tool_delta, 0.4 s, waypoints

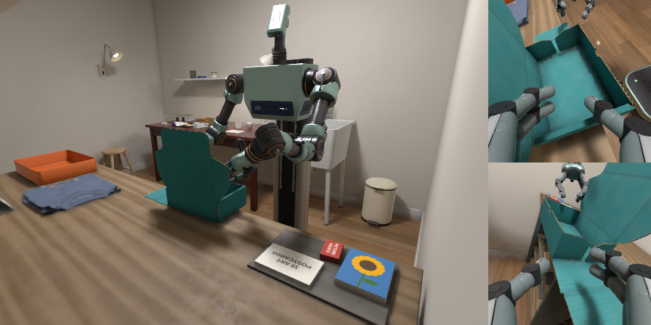R -255 365 1062, 48 21 -85, -72 -46 -52, 50, tips 0 -34 146, 12 33 147, -12 33 147. L -66 312 823, -58 68 45, 77 28 57, 36, tips 0 27 146, 12 -26 147, -12 -26 147. Base. Camera 1230, -1 29 96, 100 2 0

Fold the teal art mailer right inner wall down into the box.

R490471503493497493501t500500500i500500500m500500500 L493499550497486465499t500500500i500500500m500500500 B501500500
